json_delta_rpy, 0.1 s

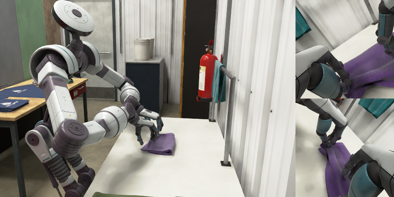R 526 -34 855, 12 8 -99, 77 62 14, 54, tips 21 21 153, 30 95 154, 6 95 154. L 562 136 842, 27 1 -96, -96 -1 -27, 0, tips 22 -56 151, 33 -65 154, 6 -65 152. Base. Camera 739 -1475 1502, -14 96 -26, 99 15 0

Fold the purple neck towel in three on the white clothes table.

{"right": {"position": {"x": -1.3, "y": 0.9, "z": -0.8}, "rotation": {"roll": -1.1, "pitch": 0.0, "yaw": 3.6}}}
